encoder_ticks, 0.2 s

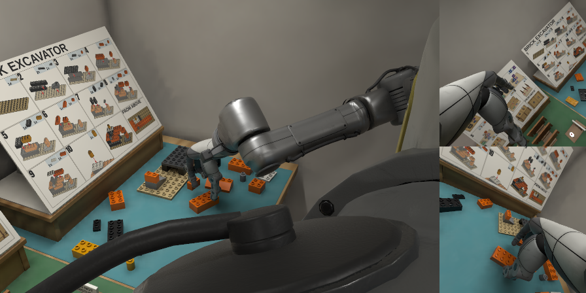R joints 31 56 -60 119 16 -75 83, 585 -264 48, 0 0 -100, 98 -19 0, 32, tips 13 17 134, 16 84 136, 7 47 80, -11 43 71. L joints 58 49 -32 128 53 -110 67, 607 185 370, 0 0 -100, -100 0 0, 104, tips 9 10 133, 25 -112 135, 6 -113 135, -11 -113 131. Torso joints 732. Base. Camera 87 282 581, 55 -67 -50, -77 -63 0
2405,2682,1366,3397,2235,1190,2988,32,13,17,134,16,84,136,7,47,80,-11,43,71,2713,2602,1678,3510,2652,796,2815,104,9,10,133,25,-112,135,6,-113,135,-11,-113,131,732,0,0,2048

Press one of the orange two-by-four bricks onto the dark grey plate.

2395,2675,1362,3382,2221,1204,2988,27,14,21,134,16,78,136,6,47,80,-10,43,71,2713,2602,1678,3509,2652,796,2815,104,9,10,133,25,-112,135,6,-113,135,-11,-113,131,732,0,0,2048
